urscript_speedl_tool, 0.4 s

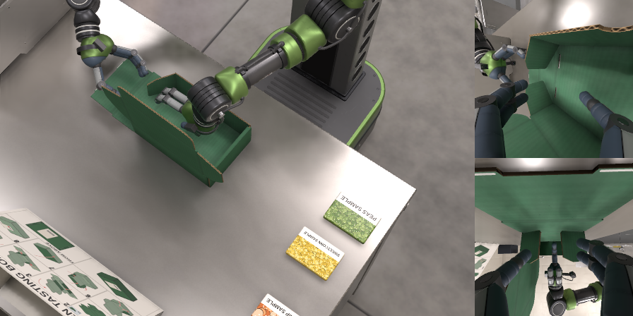R -277 1698 947, 69 47 -54, 59 6 80, 70, tips 0 -44 145, 12 42 147, -12 43 147. L -164 1682 858, -59 67 46, 53 74 -41, 79, tips 0 49 146, 12 -48 146, -12 -48 146. Base. Camera 1752, -1 92 40, 100 1 0

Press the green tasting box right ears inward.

speedl(in_tool([0.005, 0.001, 0.017, 0.00, 0.00, 0.00]), a=5) # right
rq_move(112) # right
set_thumb([0.000, 0.000, 0.000]) # right
set_index([0.000, 0.000, 0.000]) # right
set_middle([0.000, 0.000, 0.000]) # right
speedl(in_tool([0.002, 0.034, 0.016, 0.00, 0.00, 0.00]), a=5) # left
rq_move(93) # left
set_thumb([0.000, 0.000, 0.000]) # left
set_index([0.000, 0.000, 0.000]) # left
set_middle([0.000, 0.000, 0.000]) # left
set_base([0.000, 0.000, 0.000])
